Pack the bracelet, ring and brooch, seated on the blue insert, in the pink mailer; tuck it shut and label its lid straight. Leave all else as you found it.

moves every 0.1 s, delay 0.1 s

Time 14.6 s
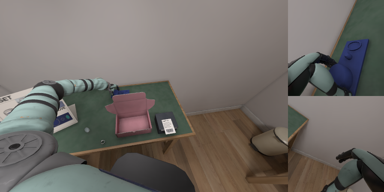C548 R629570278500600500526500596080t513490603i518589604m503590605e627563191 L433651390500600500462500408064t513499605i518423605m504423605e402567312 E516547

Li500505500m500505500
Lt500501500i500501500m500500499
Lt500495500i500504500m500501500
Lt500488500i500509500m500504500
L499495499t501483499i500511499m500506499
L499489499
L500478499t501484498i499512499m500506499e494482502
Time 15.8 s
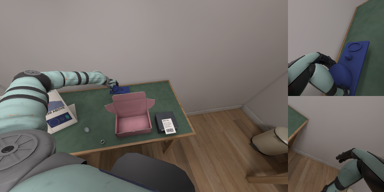C549 R628570277500600500526500596080t513490603i518589604m503590605e627562191 L436635387499600500458500409051t513494604i518430605m503430605e397554310 E516547

L528469473499511499500
L526471475499510499500
L516482483499506500500
hold
hold
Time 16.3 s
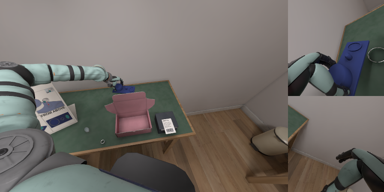C549 R628570277500600500526500596080t513490603i518589604m503590605e627562191 L449621376499600500444500417051t513494604i518430605m503430605e392545307 E516547

hold
hold
B500499505
B500497513
B499495522
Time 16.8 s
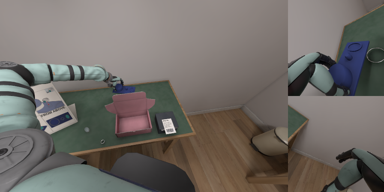C549 R629569277500600500526500596080t513490603i518589604m503590605e627562191 L449621375499600499443499418051t513494604i518430605m503430605e392545306 E516547

B499492531
B499490540
B499489548
B499487555
L500498499 B499485562
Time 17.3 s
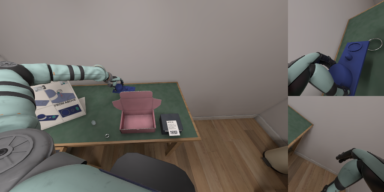C549 R629570277500600500526500596080t513490603i518589604m503590605e627562191 L449621375499600500443499418051t513494604i518430605m503430605e392545307 E516547

B499484568
B500483572
B500482576
B499482578
B499482580
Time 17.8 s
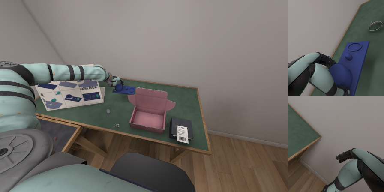C549 R629570278500600500526500596080t513490603i518589604m503590605e627562191 L449621375499600500443499418051t513494604i518430605m503430605e392545307 E516547

B499481580
B499481579
B499482576
B499483574
B499483570
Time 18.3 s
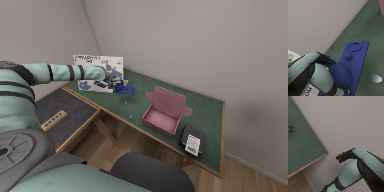C549 R629570278500600500526500596080t513490603i518589604m503590605e627562192 L449621375499600500443499418051t513494604i518430605m503430605e392545307 E516547

B499484565
B499486559
Lt500484499m501505500 B499488551
B500490544
B500492536
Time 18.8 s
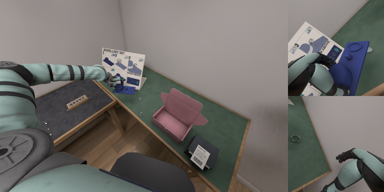C549 R628570277500600500526500596080t513490603i518589604m503590605e627562191 L449621375499600500443499418051t513494604i518430605m503430605e392545307 E516547

B499494527
B499496518
B500498509
hold
hold
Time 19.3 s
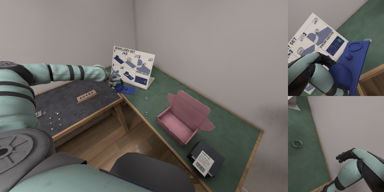C549 R628570277500600500526500596080t513490603i518589604m503590605e627562191 L449621375499600500443499418051t512494604i518430605m504430605e392545307 E516547

L519500488500505500500
L539500476500510500500
L546500472500512500500
L547500471500512499500
L546500472500512499500
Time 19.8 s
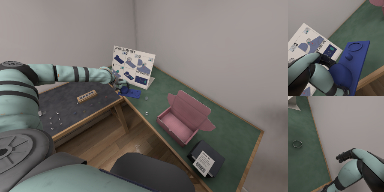C549 R629570277500600500526500596080t513490603i518589604m503590605e627562191 L463622367499600500434499425051t512494604i518430605m504430605e395546309 E516547

L545501472500512500500
L545501472500511500500
L545501472500511499500e524507514
L546501472500512499500t502483499
L546500472500512499500
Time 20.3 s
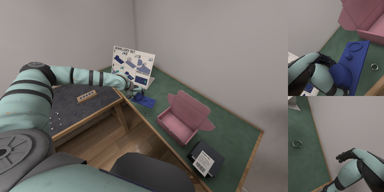C549 R628570277500600500526500596080t513490603i518589604m503590605e627562191 L488623352499600500419499441051t512494604i518430605m504430605e406550316 E516547

L545500472500512499500
L545501472500512500500
L545501472500512500500
L545500472500512499500
L545500472500512499500
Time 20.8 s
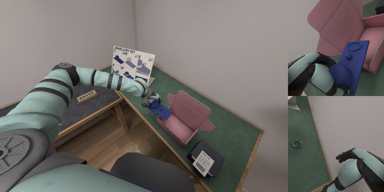C549 R628570277500600500526500596080t513490603i518589604m503590605e627562191 L514624338499600500408499462051t513494605i518430605m504430605e423556323 E516547

L544500473500511499500
L544500473500511499500e543503502
L541501474500511499500
L525500483500507499500
L507498494
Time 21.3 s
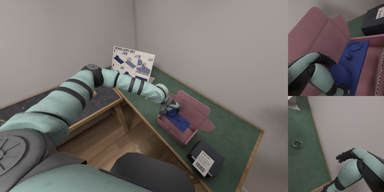C549 R628570277500600500526500596080t513490603i518589604m503590605e627562191 L539626323499600500402499483051t513494605i518430605m504430605e446558325 E516547

hold
hold
hold
hold
hold
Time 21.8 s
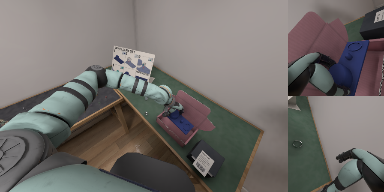C549 R628569277500600500526500596080t513490603i518589604m503590605e627562191 L541626322500600500401500485051t513494605i518430605m504430605e448559325 E516547

L498498500
hold
hold
hold
hold
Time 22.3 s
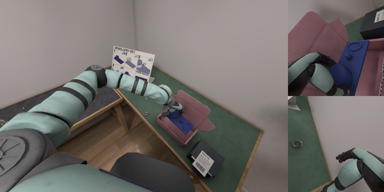C549 R628570277500600500526500596080t513490603i518589604m503590605e627562191 L541626322500600500401500485051t513494605i518430605m504430605e448559325 E516547

L498510500
L497523502
L497530502500499500500
L497532500
L498532499
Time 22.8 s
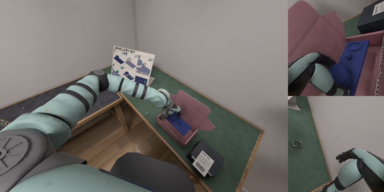C549 R628570277500600500526500596080t513490603i518589604m503590605e627562191 L540635323500600500401500484051t513494605i518430605m504430605e448565323 E516547

L499530499
L499521499
L498512499
hold
L499500499
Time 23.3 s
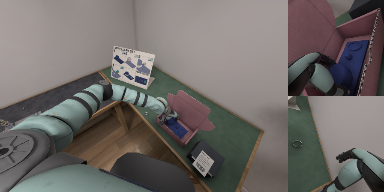C549 R628570277500600500526500596080t513490603i518589604m503590605e627562191 L540649323500600500401500484051t513494605i518430605m504430605e450575320 E516547

hold
hold
L499497500t501488499i499508499m500504499
L499496500t500496500i500503500m500501500
Lt500501500i500499500m500499500
Lt500501500i500499500
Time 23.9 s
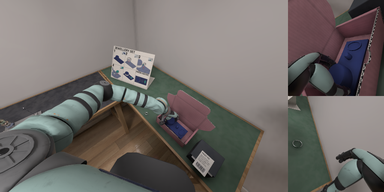C549 R628570277500600500526500596080t513490603i518589604m503590605e627562191 L540649323500600500401500484052t513494604i518430605m504429605e450575320 E516547

Lt500501500i500498500m500498500
L499497499t500502500i500498500m500497500
L499493499t500505500i500494500m500494500
L499487499t500504500
L499477499t500501500
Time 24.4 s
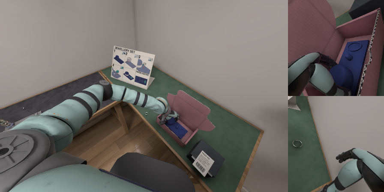C549 R628570277500600500526500596080t513490603i518589604m503590605e627562191 L540648323500600500401500484060t513498605i518426605m503425605e450574321 E516547

L498468499
L498462499
L499463499
L499477499
hold
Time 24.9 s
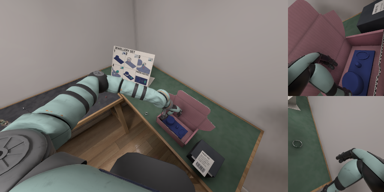C549 R628570277500600500526500596080t513490603i518589604m503590605e627562191 L540631323500600500401500484064t513499605i518422605m503422605e447564324 E516547

L499498499
hold
R497501501500499500500t500502501i500498501m500497500
R490513512500493500500t500505501i500495501m500495500
R482527523500486500500t500504501m500495500
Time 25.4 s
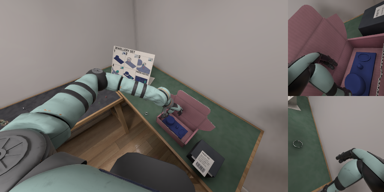C549 R628571279500600500524500597080t513491604i518588605m503588605e627562192 L540630323500600500401500484064t513499605i518422605m503422605e447562324 E516547

R479533529500482500500t500503501i500499500m500499500e501523522 L499499500
R478534530501482500500t500510501i500496501m500498500
R478534530501482500500t500502500i500499500
R478534530501482500500t500506501i500495501m500497500
R478534530501482500500t500496499i500501499m500499500e492532532
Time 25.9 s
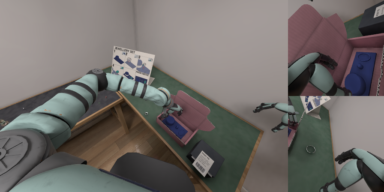C549 R617590294500600499492501600071t513499605i518582606m503584605e627573203 L540630323500600500401500484064t513499605i518422605m503422605e447562324 E516547

R477534529501482500500e489534533
R477534529501482500500e487531533 Le502496501
R478534530501482500500i500501500e484528533
R478534530501482500500e482525534
R478534530501482500500e481522534
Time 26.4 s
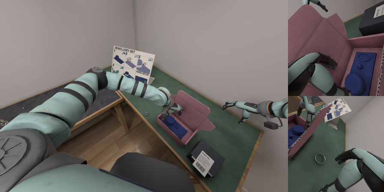C549 R606610311500600499459500591075t513496604i518583605m504583605e621588221 L540630322500600500401500484064t513499604i518422605m503422605e448561324 E516547

R478534530501482500500e479520534
R478533529501482500500e477516535
R477534529501483499500e476513536
R477534530501483499500e475510537
R478534530501482499500
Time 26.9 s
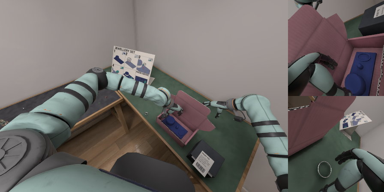C549 R594629328500600499431500573075t513496604i518583605m504583605e610598239 L540630322500600500401500484064t513499605i518422605m503422605e448561324 E516547

R480531527501483500500
R487518516501490500500
R494505505
hold
R499498498500500499500
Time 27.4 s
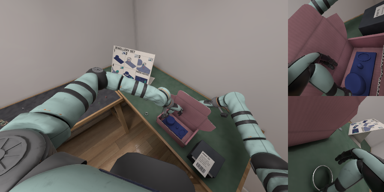C549 R588640337499600500419500558075t513496604i518583605m504583605e600599253 L540630322500600500401500484064t513499605i518422605m503422605e448561323 E516547

R499498499
R499499500
R499506500
R499513499
R499515499
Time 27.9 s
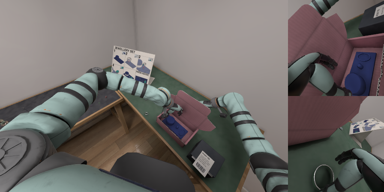C549 R588643337500600500419500558075t513496604i518583605m504583605e600599254 L540630322500600500401500484064t513499605i518422605m503422605e448561324 E516547

R500515499
R500516499
R500515499
R499508499
hold
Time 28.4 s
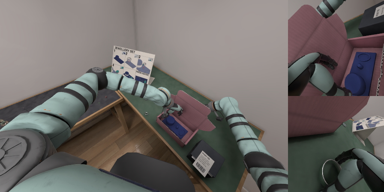C549 R589652337500600500419500558075t513496604i518583605m504583605e597601255 L540630322500600500401500484064t513499605i518422605m503422605e448561324 E516547

hold
hold
R499499499t500506500i500494500m500494500
R499501499t500511500i500489500m500489500
Rt500505501i500497501m500499500
Rt500507501i500497501m500499500
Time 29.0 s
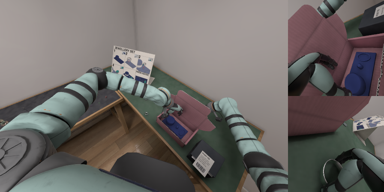C549 R588653337500600500419500558061t513502605i518576605m504576605e596601255 L540630322500600500401500484064t513499604i518422605m503422605e448561324 E516547

Rt500512500i500493500m500497500
hold
Rm500496500
hold
hold
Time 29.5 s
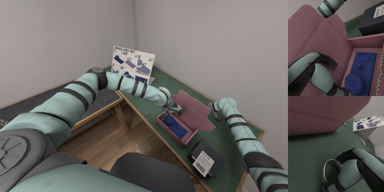C549 R588653337500600500419500558059t513505605i518576606m503576605e596601255 L540630322500600500401500484064t513499605i518422605m503422605e448561324 E516547

hold
R499494499 L480498505500494500500
R499489499 L461497511500489500500
R498480499 L454497513500487500500
R498470499 L453497513500486500500
R500463499500502500500 L454497512500486500500
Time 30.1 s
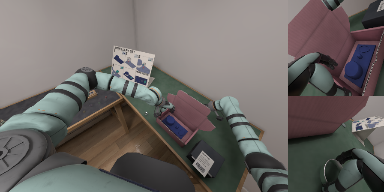C549 R588648337500600500419500558059t513505605i518575606m503576605e598601254 L527629326500600500404500471064t513499605i518422605m503422605e435561324 E516547

R500460499500505500500 L455497512500487501500
R500457499500508500500 L456498513500487501500
R500458499500509500500 L459498512500487500500
R499473499500506500500 L474498507500492500500
R499490499
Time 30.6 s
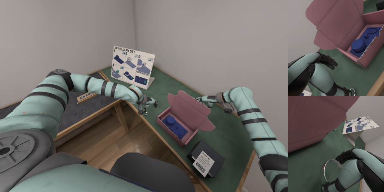C549 R589627337501600500425501567059t513505605i518575605m503576605e605595252 L503628334500600500415501447064t513499605i518422605m503422605e413560318 E516547

hold
hold
hold
hold
L499498498
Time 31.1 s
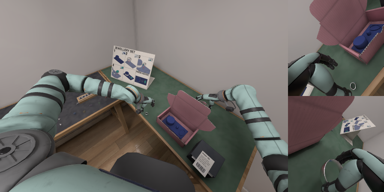C549 R589625337501600500427501568059t513505605i518575605m503576605e606595252 L501628334500600500416500445064t513499605i518422605m503422605e411560317 E516547

R500498499
hold
Rt502510500 L500499499
hold
hold
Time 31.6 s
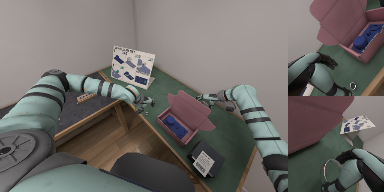C549 R589625337501600500427501568059t513505605i518575605m503576605e606595252 L501628334500600500416500445064t513499605i518422605m503422605e411560318 E516547

B500501498
B499505488
B497511475
B496517462
Rt499510500 B495523451
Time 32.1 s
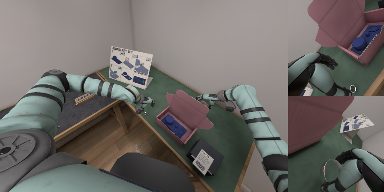C549 R588625337500600500427500568059t514504605i518575605m503576605e605594252 L501628334500600500416500445064t513499605i518422605m503422605e410560317 E516547

B494527441
B493530433
B493532428
B494534426
B494534426
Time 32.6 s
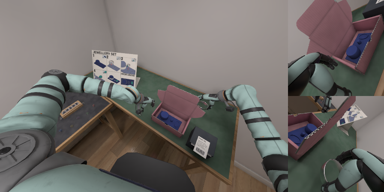C549 R589625337501600500427501568059t513504605i518575605m503576605e606595252 L501628334500600500416500445064t513499605i518422605m503422605e412560318 E516547

L499499500 B493532429
B494530434
B495526442
B495522451
B496517462
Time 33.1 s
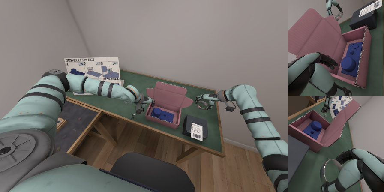C549 R589625337501600500427501568059t513504605i518575605m503576605e607595252 L501628334500600500416500445064t513499605i518422605m503422605e412560318 E516547

B497511475
B499505489
hold
hold
hold
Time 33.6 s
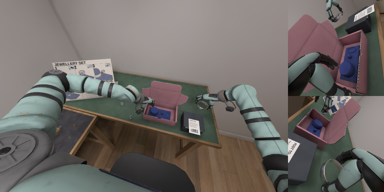C549 R589625337501600500427501568059t513504605i518575605m503576605e607595252 L501628334500600500416500445064t513499604i518422605m503422605e412560318 E516547

hold
hold
hold
hold
hold
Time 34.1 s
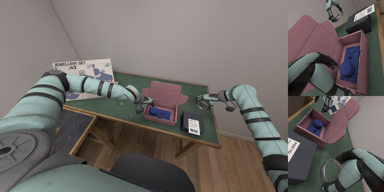C549 R589625337501600500427501568059t513504605i518575605m503576605e606595252 L501628334500600500416500445064t513499605i518422605m503422605e411560318 E516547

R480494488500505500500 L481499504500494500500
R460490476500511500500 L462499509500488500500
R452491473500513500500 L454498510500486500500
R451495476500512501500e492515487 L454498510500486500500
R450498489500511501500e484515501 L456499511500486500500
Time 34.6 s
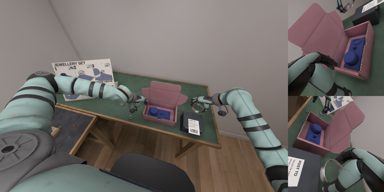C549 R575623329501600500436501577059t513504605i518575605m503576605e607599245 L488628337500600500425500434064t513499605i518422605m503422605e401558312 E516547

R449500502500512501500e477513514 L460500511500487500500
R448502510500512501500e472512521 L476500507500492501500
R448502513500511500500e467510524 L492499502500497501500
R449502514500512500500e463509524
R449503514501512500500
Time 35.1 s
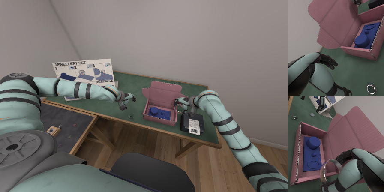C549 R548624330501600499455501589059t513504605i518575605m503576605e594606252 L472628342500600500438500422064t513499604i518422605m503422605e392555305 E516547

R449505514501512500500
R450507515501513501500e462499523
R455511515501512501500e475489525
R463517513501510500500e486482526
R478526508500506500500e494487516
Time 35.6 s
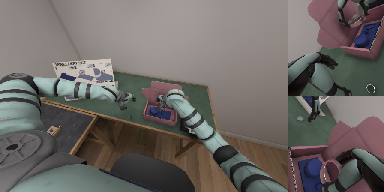C549 R520628339500600500477500597059t513504605i518575605m503576605e575606265 L472628342500600500438500421064t513499605i518422605m503422605e392555306 E516547

R492532503e497498503
R499522500e499503498
R501507498501500501500e500502499
hold
hold
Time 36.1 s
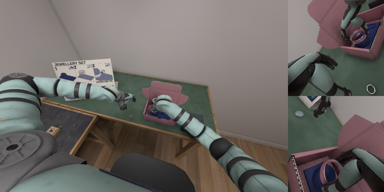C549 R513640342500600500483500599059t513504605i518575605m503576605e572603268 L472628342500600500438500421064t513499605i518422605m503422605e392555305 E516547

hold
hold
R502499499 L502498499
R503499499 L502498499
hold
L501499499
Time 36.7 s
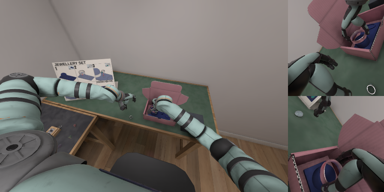C549 R514640342500600500483500599059t513504605i518575605m503576605e573603268 L473628342500600500438500421064t513499605i518422605m503422605e392555305 E516547

hold
hold
R501504497500500499500
R500510495500499499500
R500513496
R501514498
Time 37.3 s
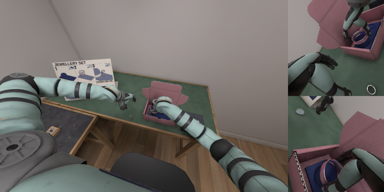C549 R514643341501600500482500598059t513504605i518575605m503576605e573604267 L473628342500600500438500422064t513499605i518422605m503422605e392555306 E516547

R501514498
R500511498
R501506499
hold
hold
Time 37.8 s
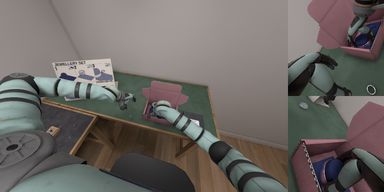C549 R514650341501600500482500598059t513504605i518575605m503576605e572605266 L473628342500600500438500422064t513499605i518422605m503422605e392555306 E516547

hold
hold
hold
R500498499
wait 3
R500497499t501505500i499497500m500498499
R500496499t501500500i500499500m500499500
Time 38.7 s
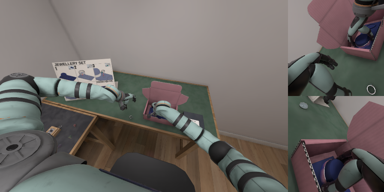C549 R514650341501600500482500598059t513504605i518575605m503576605e572605266 L473628342500600500438500422064t513499605i518422605m503422605e392555306 E516547

Rt500499500i500501500m500501500
Rt499499500i500502500m500502500
Rt499498500i500503500m500503500
R501497498t500497500i500503500m500503500
R501493498t500497500i500503500m500503500
